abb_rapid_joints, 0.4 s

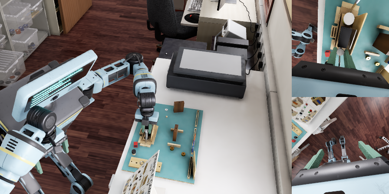R joints 140 31 -59 119 -55 115 -80, 340 -133 333, 0 0 -100, 0 -100 0, 110. L joints 107 87 -74 131 -91 90 -20, 370 388 82, 0 0 -100, 90 43 0, 23. Torso joints 301. Base. Camera 1047 -508 1257, -46 61 -65, 79 62 1
T_ROB_R: MoveAbsJ [140.3,31.4,-58.5,119.2,-55.1,115.4,-80.0], vmax, fine, tool0;
T_ROB_R: g_MoveTo 110.0;
T_ROB_L: MoveAbsJ [106.8,86.6,-73.5,131.3,-91.1,90.3,-20.2], vmax, fine, tool0;
T_ROB_L: g_MoveTo 22.9;
Set_torso [300.6];
Set_base [0.0,0.0,0.0];

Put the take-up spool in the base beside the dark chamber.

T_ROB_L: MoveAbsJ [106.7,86.6,-73.6,131.3,-91.3,90.1,-20.1], vmax, fine, tool0;
T_ROB_L: g_MoveTo 37.9;
